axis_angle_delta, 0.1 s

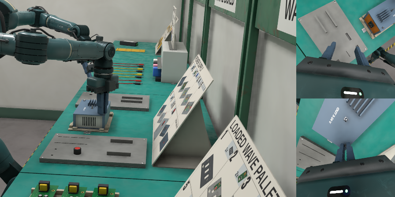R 516 -75 71, 0 0 -100, 61 79 0, 8. L 448 272 113, 40 -41 -82, -71 -70 0, 60. Base. Camera 674 -1444 508, 0 96 -27, 100 2 5

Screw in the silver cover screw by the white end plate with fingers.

right position: -0.1 0.1 0.0; rotation: 0.01 0.00 -1.00 28.8; gripper: 0.0
left position: 0.0 0.0 0.0
base: 0.0 0.0 0.0
